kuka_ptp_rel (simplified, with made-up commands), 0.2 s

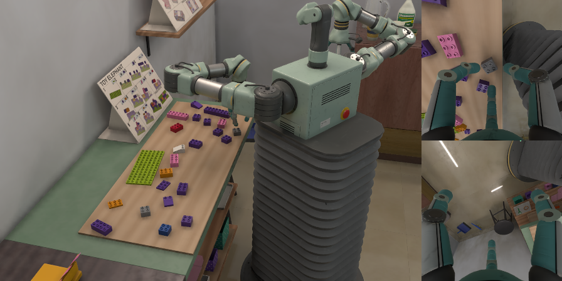R joints 122 90 -88 130 -133 155 91, 261 -429 238, 0 0 -100, 37 93 0, 142, tips 0 -82 147, 71 41 147, -71 41 147. L joints 92 23 -95 125 -124 103 -50, 366 53 78, 0 0 -100, -49 -87 0, 50, tips 0 33 147, 28 -16 147, -29 -17 146. Torso joints 346. Base. Camera -963 1225 1056, 68 -52 -52, -62 -78 -3

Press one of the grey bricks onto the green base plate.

L: PTP_REL {A1 -1.22, A2 0.17, A3 -1.14, A4 0.06, A5 -1.40, A6 -0.90, A7 0.20}
